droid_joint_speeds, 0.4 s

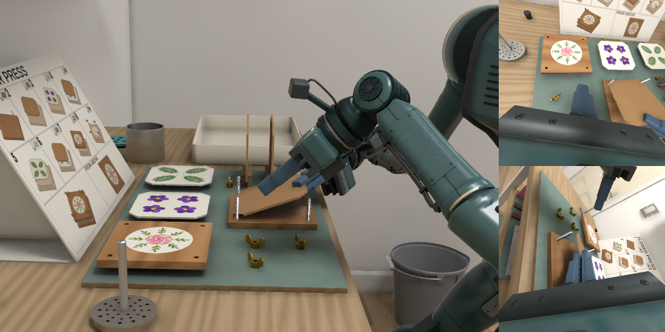R joints 13 29 -42 125 -156 35 -67, 434 10 66, 63 74 -22, 34 -1 94, 3. L joints 39 44 -37 128 -145 84 40, 498 169 115, 71 -19 -67, -26 -97 0, 0. Torso joints 311. Base. Camera 530 1041 392, 0 -96 -27, -100 0 2

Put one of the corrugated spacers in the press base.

[-0.09, -0.08, 0.10, 0.02, 0.07, 0.06, -0.17, 0.51, 0.00, 0.00, 0.00, 0.00, 0.00, 0.00, 0.00, 1.00, 0.000, 0.000, 0.000, 0.000]
